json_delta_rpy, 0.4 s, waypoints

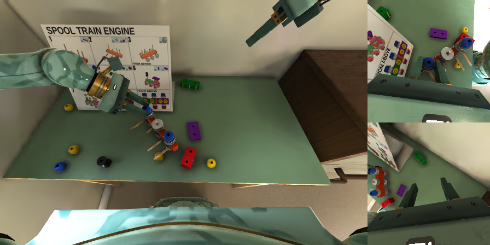R 593 -212 273, 35 36 -87, 71 -71 -1, 58. L 468 130 113, 1 -67 -74, -100 -1 -1, 29. Base. Camera 213 -1 445, 51 -1 -86, -1 -100 0

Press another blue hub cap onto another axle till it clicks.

{"right": {"position": {"x": 0.6, "y": 0.0, "z": 0.3}, "rotation": {"roll": -0.3, "pitch": -0.1, "yaw": -0.1}}, "left": {"position": {"x": 0.2, "y": -0.2, "z": -0.8}, "rotation": {"roll": 0.6, "pitch": 0.2, "yaw": 0.1}, "grip": 0.39}, "base": {"forward": 0.1, "left": 0.2, "turn_left": 0.0}}
